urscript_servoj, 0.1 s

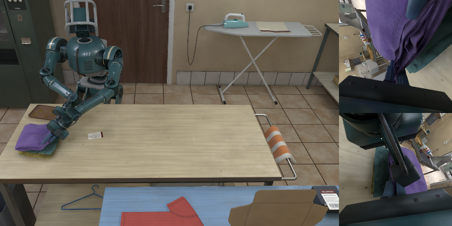R joints 83 -18 -95 49 25 -82 34, 642 102 938, 84 -26 -48, 24 -61 75, 6. L joints 84 24 -86 47 106 -35 -137, 757 134 937, 64 -49 -58, -21 62 -76, 8. Torso joints 334. Base. Camera 1739 1082 2050, -78 -21 -59, -29 96 3
servoj([1.4509, -0.3200, -1.6603, 0.8525, 0.4375, -1.4331, 0.5983]) # right
rq_move(240) # right
servoj([1.4585, 0.4145, -1.5087, 0.8170, 1.8448, -0.6121, -2.3942]) # left
rq_move(237) # left
set_torso([0.334])
set_base([0.000, 0.000, 0.0000])

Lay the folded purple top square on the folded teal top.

servoj([1.4567, -0.3103, -1.6563, 0.8655, 0.4400, -1.4375, 0.5954]) # right
rq_move(199) # right
servoj([1.4625, 0.4082, -1.5089, 0.8124, 1.8423, -0.6147, -2.3896]) # left
rq_move(200) # left
set_base([0.000, 0.000, 0.0001])
